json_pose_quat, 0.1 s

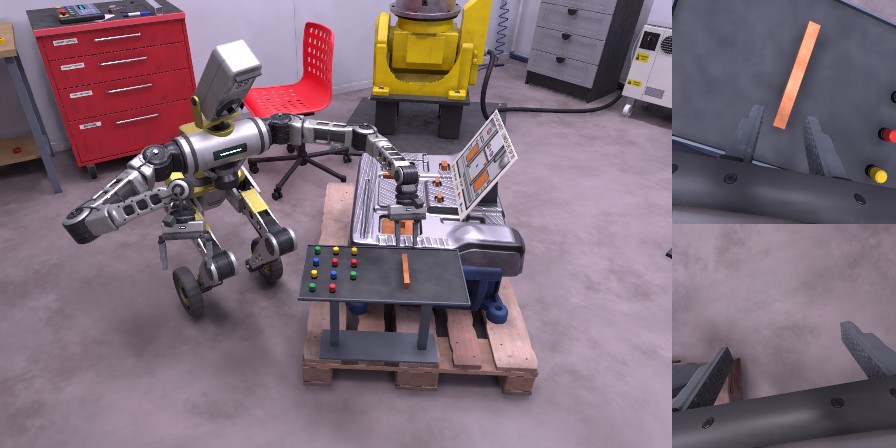R 388 -283 613, 39 -23 -89, -50 -87 0, 110. L 612 333 558, 36 -23 -91, -52 -86 1, 41. Base. Camera 1522 -571 1505, -67 47 -57, 58 82 -1
{"right": {"position": [0.388, -0.283, 0.613], "rotation": [0.061, 0.940, -0.251, 0.224], "gripper": 0.110}, "left": {"position": [0.612, 0.333, 0.558], "rotation": [0.063, 0.941, -0.260, 0.207], "gripper": 0.041}, "base": [0.000, 0.000, 0.000]}

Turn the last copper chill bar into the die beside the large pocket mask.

{"left": {"position": [0.649, 0.302, 0.559], "rotation": [0.072, 0.924, -0.310, 0.212]}}
